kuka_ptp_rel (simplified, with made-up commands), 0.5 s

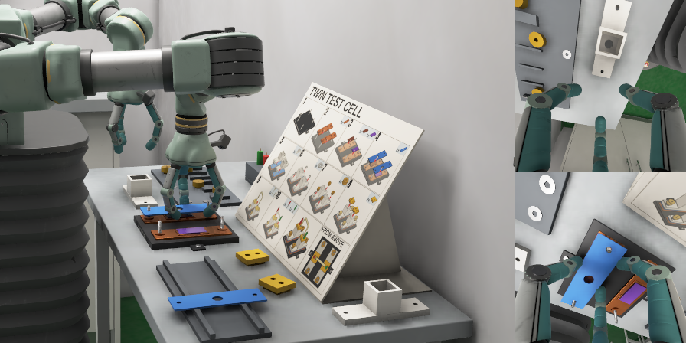R joints 97 21 -107 115 -116 88 -22, 407 -45 34, 0 1 -100, 0 -100 -1, 55, tips 0 -38 147, 29 18 146, -30 18 146. L joints 102 53 -100 137 -118 102 -85, 346 222 99, 0 0 -100, -72 -69 0, 64, tips 0 40 147, 34 -20 147, -34 -20 147. Torso joints 340. Base. Camera 10 -1537 535, 32 91 -27, 95 -32 4

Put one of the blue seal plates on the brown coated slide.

R: PTP_REL {A1 -0.75, A2 -0.02, A3 -0.47, A4 -0.15, A5 -0.75, A6 -0.49, A7 0.28}
R: GRIP(39.7)
L: GRIP(63.7)
